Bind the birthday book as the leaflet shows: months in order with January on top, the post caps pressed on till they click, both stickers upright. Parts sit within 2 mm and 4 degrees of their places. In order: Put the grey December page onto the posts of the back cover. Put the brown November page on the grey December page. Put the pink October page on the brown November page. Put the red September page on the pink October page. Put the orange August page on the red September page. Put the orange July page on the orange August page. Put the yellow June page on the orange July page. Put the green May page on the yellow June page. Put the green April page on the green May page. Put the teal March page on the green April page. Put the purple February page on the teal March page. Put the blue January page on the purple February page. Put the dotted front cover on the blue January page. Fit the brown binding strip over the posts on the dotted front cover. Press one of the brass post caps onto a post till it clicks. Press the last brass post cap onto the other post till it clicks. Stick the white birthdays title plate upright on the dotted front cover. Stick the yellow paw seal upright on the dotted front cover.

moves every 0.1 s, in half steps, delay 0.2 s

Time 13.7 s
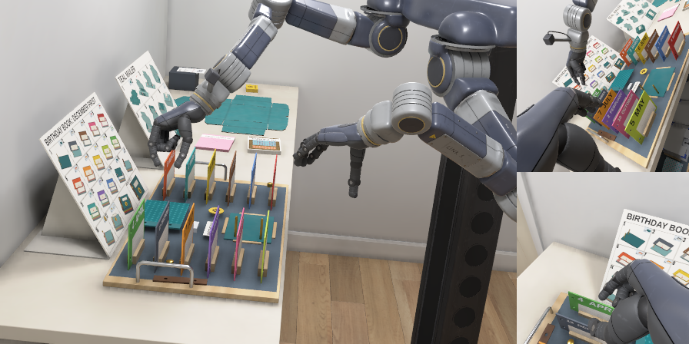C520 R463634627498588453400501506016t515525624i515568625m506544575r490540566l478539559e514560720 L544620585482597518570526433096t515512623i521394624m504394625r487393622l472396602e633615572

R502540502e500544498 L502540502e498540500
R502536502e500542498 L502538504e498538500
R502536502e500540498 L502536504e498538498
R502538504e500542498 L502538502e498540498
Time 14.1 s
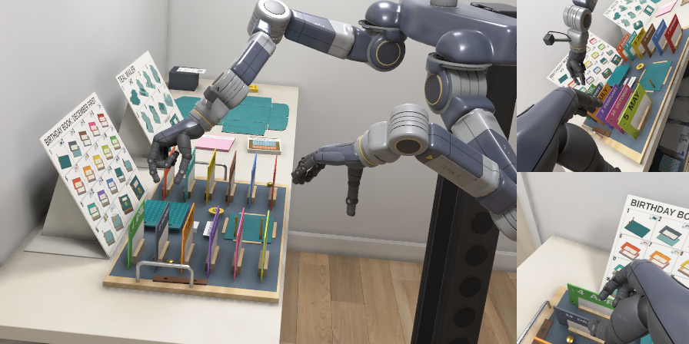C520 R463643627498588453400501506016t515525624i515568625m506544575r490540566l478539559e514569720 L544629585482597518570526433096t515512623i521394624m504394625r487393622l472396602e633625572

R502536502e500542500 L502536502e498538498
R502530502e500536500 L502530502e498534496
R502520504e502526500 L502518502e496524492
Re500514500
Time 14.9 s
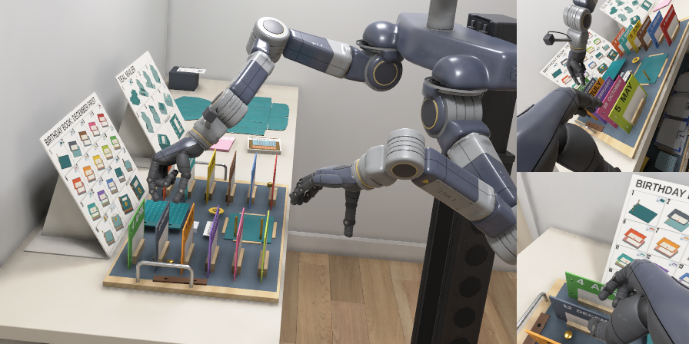C520 R463653627498588453400501506016t515525624i515568625m506544575r490540566l478539559e514581721 L544639585482597518570526433096t515512623i521394624m504394625r487393622l472396602e633636571

R500512502t500505500i499497500
R500526504500500502500
R500532504t500505500i500496500
R500530502t500504500i500496500
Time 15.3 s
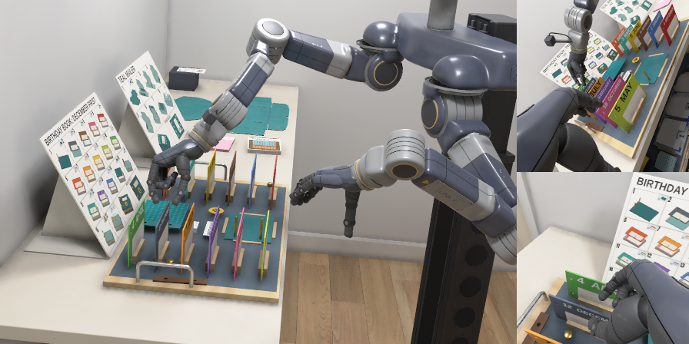C520 R463655627497588453400500506013t515527624i515567625m506544574r490540566l478539559e514582720 L544639585482597518570526433096t515512623i521394624m504394625r487393622l472396602e633636572

R500524502t500504500i500496500
R500516504t500504500i500496500
R502508504t500504500i500496500
R502504502t500504500i501496500
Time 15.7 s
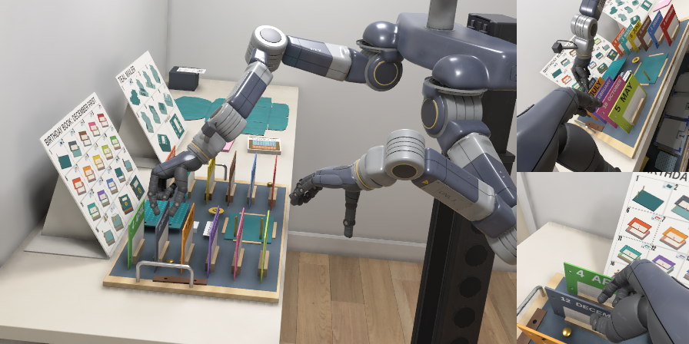C520 R463661627497588453400500506005t515533624i515562625m506544574r490540566l478539559e513586719 L544639585482597518570526433096t515512623i521394624m504394625r487393622l472396602e633636572

Rt500504500i501495500e502496492
Rt500504500i501495500
Rt500504500i500495500
Rt500504500i500495500
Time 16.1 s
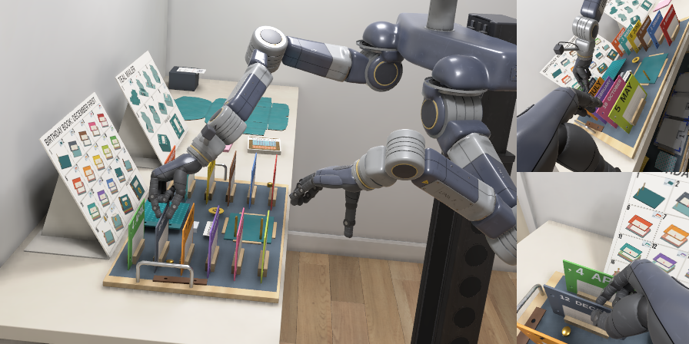C520 R463662627497588453400500506000t515538624i516557625m506544574r490540566l478539559e513586719 L544639585482597518570526433096t515512623i521394624m504394625r487393622l472396602e633636571

hold
R502496504t501509496i502491496m500500499r500500499l501500499
R502478504t502519492i504482491m500500497r500500497l501500497
R502454504t503526487i505475486
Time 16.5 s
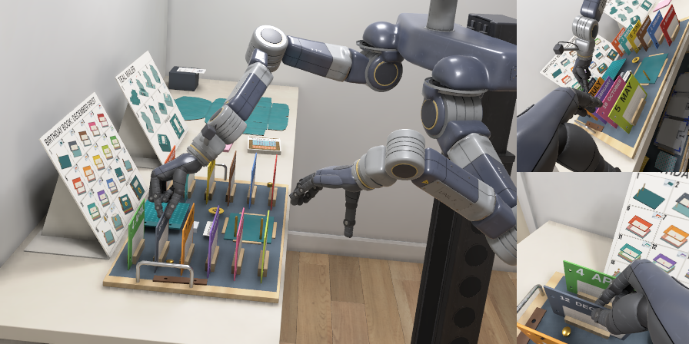C520 R463662628497588453400500506000t515540625i516554626m506544574r490540566l478539559e513586719 L544639585482597518570526433096t515512623i521394624m504394625r487393622l472396602e633636571

R504432508500502494500i505476488m500500497r500500497l501500497
R505420516499504488500m500500497r500500497l501501498e505460522
R508412533497506480500m500500497l501501498e506456536
R515412547498506474500t504523489m500500497r500500497l500500498e505460548
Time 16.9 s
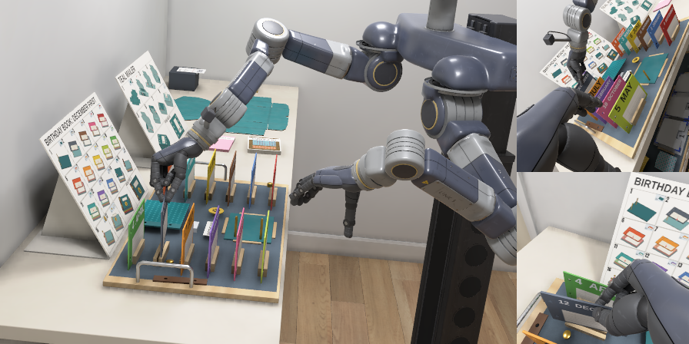C520 R463648629500588453400504508000t515542623i516553625m506544570r490540562l479539556e514579723 L544639585482597518570526433096t515512623i521394624m504394625r487393622l472396602e633636571

R523420555500506470500
R526434562500508468500i505475487m500500497r500501497l500500498
R531454560500506464500
R533472556500506462500m500500497r500501498l500501498
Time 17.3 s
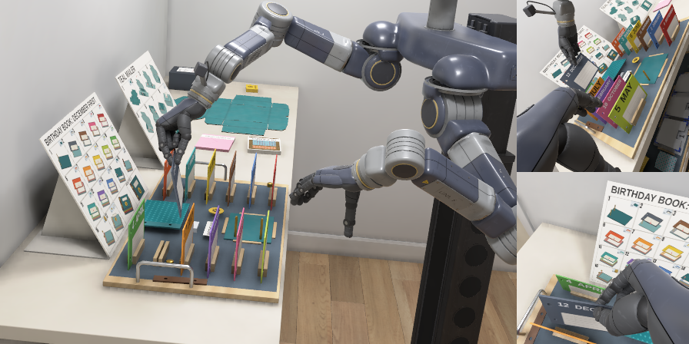C520 R467633638514587452403522513000t514542623i516553625m506544568r490540559l479539554e515572731 L544639585482597518570526433096t515512623i521394624m504394625r487393622l472396602e633636572

R533486552502506464500e502502530
R533498550502504464500m500501497r500501498l500501499e502506528
R533510548502504462500e499516524
R533520546502506462500
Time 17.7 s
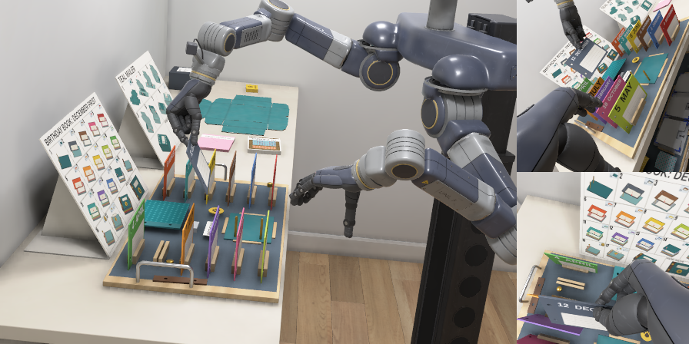C520 R475627650534581452413547518000t514542623i517553625m506544565r490541557l478541552e516570741 L544639585482597518570526433096t515512623i521394624m504394625r487393622l472396602e633636572

R532528542502506464500r499502499l500501499
R532534538502504464500
R532540536502504464500
R532544536502504464500
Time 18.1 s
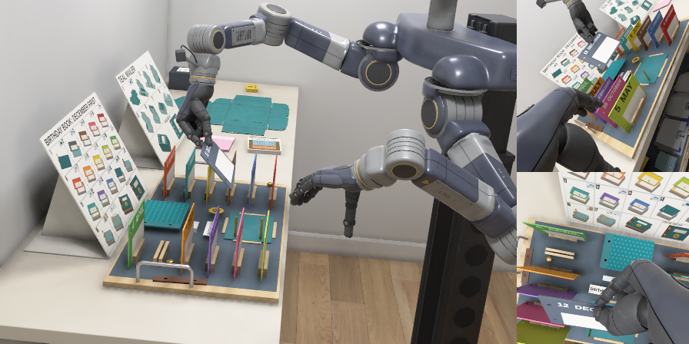C520 R482632659553569451431569522000t514542623i517553625m506545563r490543556l478542551e516575746 L544639585482597518570526433096t515512623i521394624m504394625r487393622l472396602e633636571

R530548536504504464500e496534508
R528550532504504464500
R528552530502504466500
R526556530502506466500
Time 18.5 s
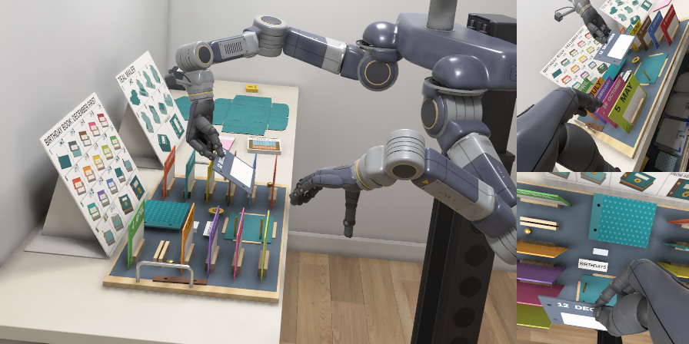C520 R489641667568553450453584526000t514542623i517553625m506545563r490543555l478542550e514583749 L544639585482597518570526433096t515512623i521394624m504394625r487393622l472396602e633636571

R524558527502506464500
R523560525502504464500
R521560523502504466500
R517556519502506468500e499550480
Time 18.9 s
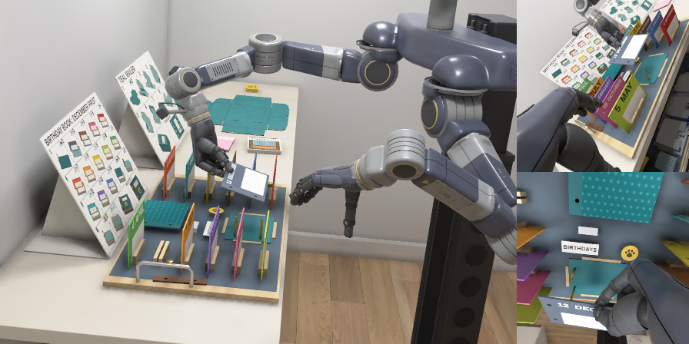C520 R496655673579531447482594529000t514542623i517553625m506545563r490543555l478542550e513598750 L544639585482597518570526433096t515512623i521394624m504394625r487393622l472396602e633636572

R513548513502506472500e498542472
R508538508501504478500
R506522504501502486500
hold
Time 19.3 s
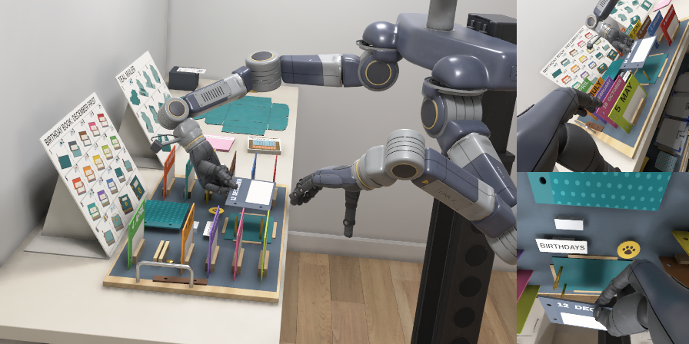C520 R498664675582516444502595530000t514542623i517553625m506545563r490543555l478542550e513606746 L544639585482597518570526433096t515512623i521394624m504394625r487393622l472396602e633636571

R502498502
hold
Rt506523489
hold
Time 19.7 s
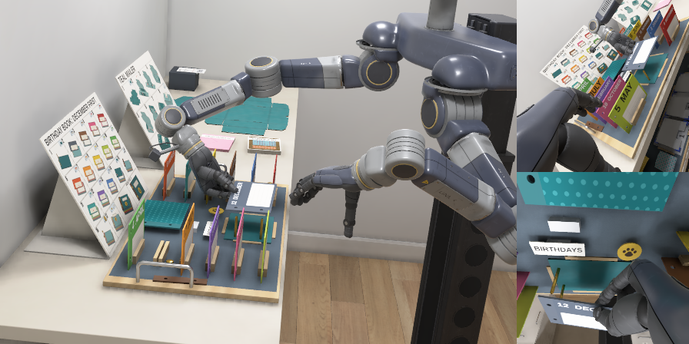C520 R498666676582513444506595530000t514542623i517553625m506545563r490543555l478542550e513609744 L544639585482597518570526433096t515512623i521394624m504394625r487393622l472396602e633636572

hold
hold
R500510498498494504500
R500520496496488508500
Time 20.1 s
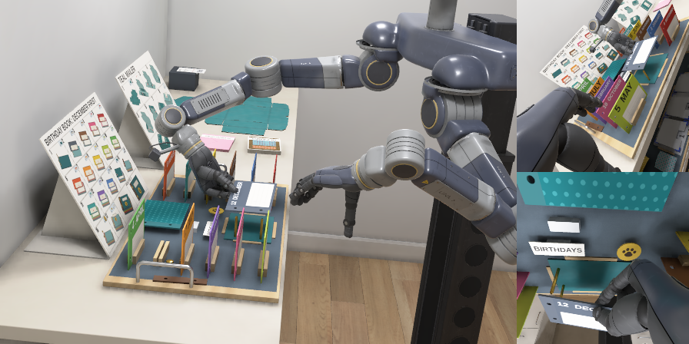C520 R498666676582513444506595530000t515542623i517553625m506545563r490543555l478542550e513609744 L544639585482597518570526433096t515512623i521394624m504394625r487393622l472396602e633636572

R502520498498492506500
R502514500
R502510502
R502510502504500500500
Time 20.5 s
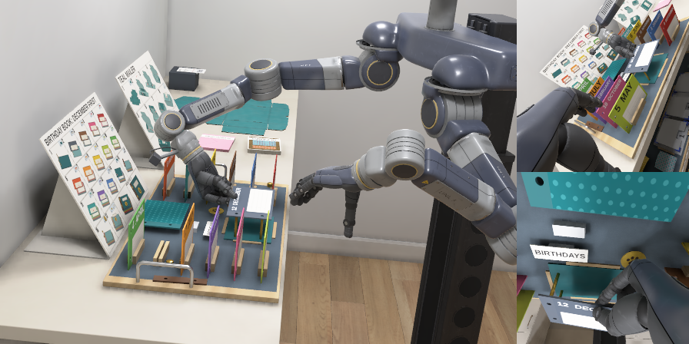C520 R498670675584515448501596529000t515542623i517553625m506545563r490543555l478542550e513610741 L544639585482597518570526433096t515512623i521394624m504394625r487393622l472396602e633636572

R502512502506500500500
R502512500508500500500
hold
hold
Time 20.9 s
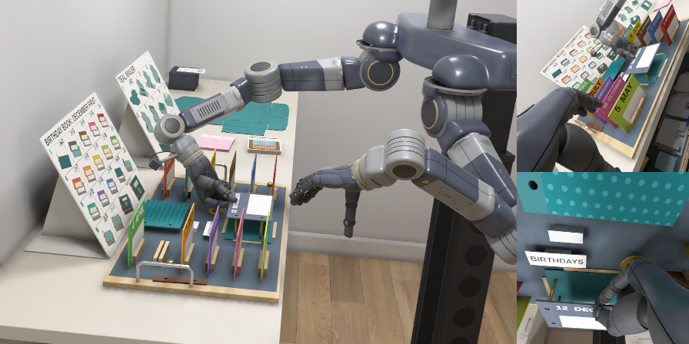C520 R498672675584517449501595532000t515542623i517553625m506545563r490543555l478542550e513611740 L544639585482597518570526433096t515512623i521394624m504394625r487393622l472396602e633636572

hold
Rt506524489i505473486
Rt506525488i505473485
Re502516498
R502500502t504518493i503480491
R502500502504500500500t501505498i500494498
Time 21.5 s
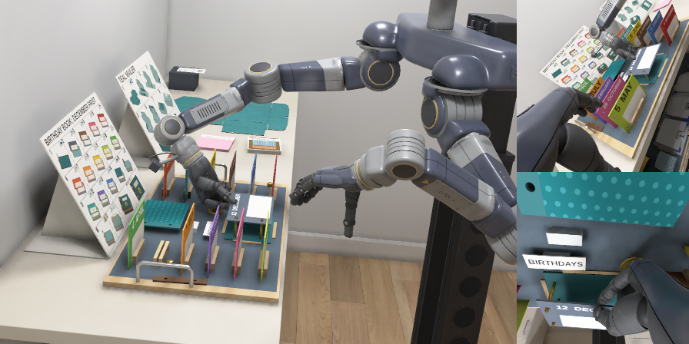C520 R498673675584518449501594534000t515542623i517553625m506545563r490543555l478542550e513611739 L544639585482597518570526433096t515512623i521394624m504394625r487393622l472396602e633636572

R502500502506500498500t500499500i499501500
Rt500498500i499502500
R500500500t501497500i500503500
R496498492500500504500t501496500i500504500m500500501
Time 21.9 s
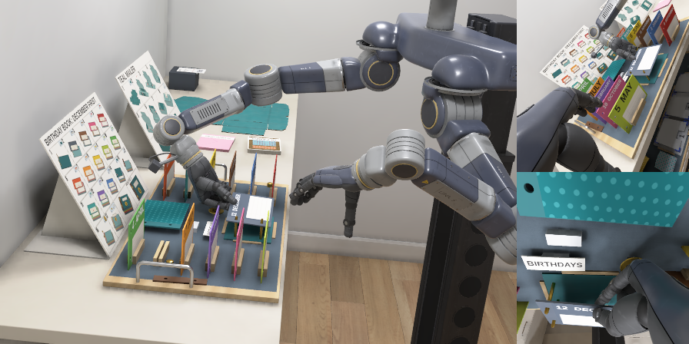C520 R498673675584519450501593536000t514540624i516554625m506545563r490543555l478542550e514613738 L544639585482597518570526433096t515512623i521394624m504394625r487393622l472396602e633636572

R493496490500500508500t501491500i499509499m500500502r500499502l500499501
R487494509501500516500i499508500m500499507r500498506l501498505
R480490529503500524500i499505500m500499504r500498504l501497505
R479480525500496528500m500499507r500498506l501499506 L502498504
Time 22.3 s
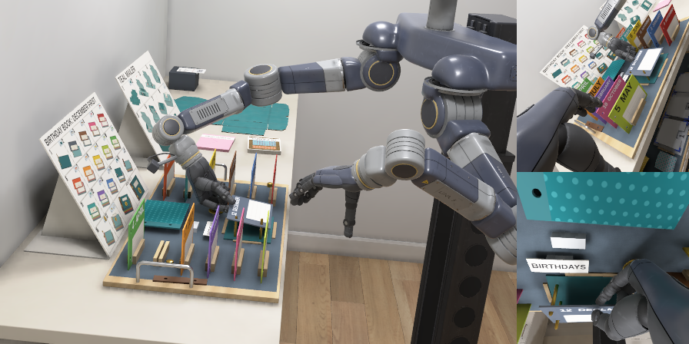C520 R497673673584522450497593536005t515533624i516561625m506545564r490543557l478541551e513612738 L544639585482597518570526433096t515512623i521394624m504394625r487393622l472396602e633636572

R481470509500490532500t500499501m500500505r500499505
R488456501500484532500m500500505r500499505l500500503
R496444500498482532500r500500502
R502438504498484532500r500500501l500500501
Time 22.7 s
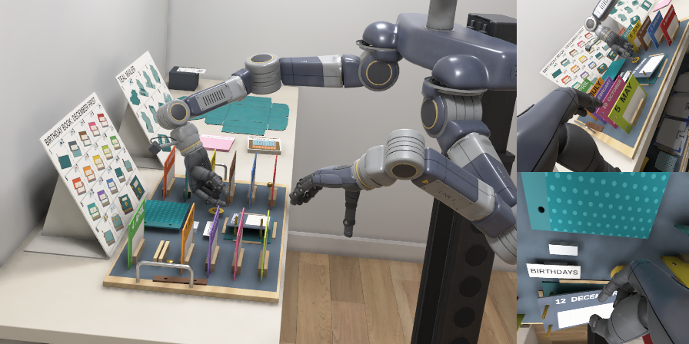C520 R492670677579538453478591536010t515530624i515565625m506543571r490540563l479539557e513606745 L544639586482597518570526433096t515512623i521394624m504394625r487393622l472396602e633636572

R505438512496484532500m500500501r500500501
R507440522496484532500l501500501
R508440529494486532500
R510446537492488534500e528450562
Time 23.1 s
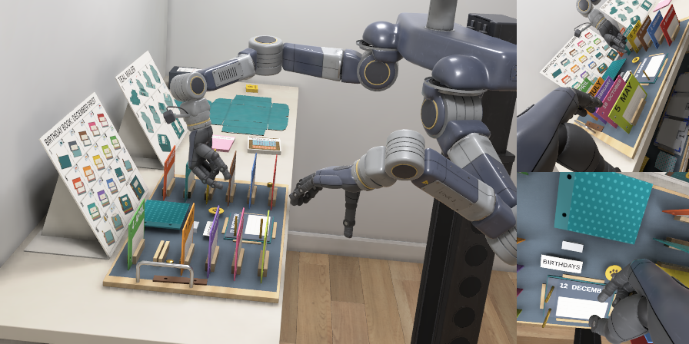C520 R491658678573557462452582531010t515529625i515565625m506543574r490540566l478539559e514595753 L544639585482597518570526433096t515512623i521394624m504394625r487393622l472396602e633636572

R511452547492490534500e538456570
R513460555490492533500e547470579
R510468563488492533500e557482583
R510478571488494533500e567500588
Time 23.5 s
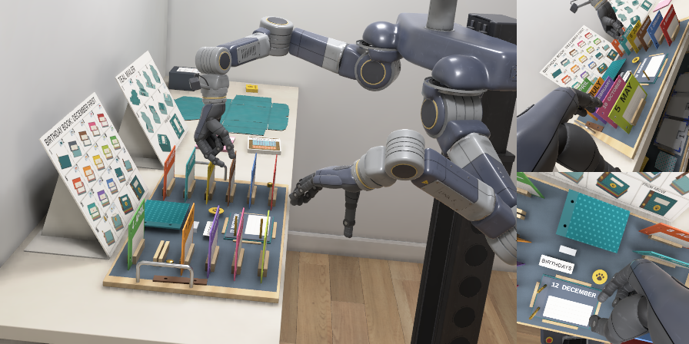C520 R493647686560572466430568521010t515529625i515565625m506543574r490540566l479539560e521584767 L544639585482597518570526433096t515512623i521394624m504394625r487393622l472396602e633636571

R512486575488496533500e575518587
R514498577488496533500e585526583
R513510579490496533500e594530576
R514520577490498533500e602538568
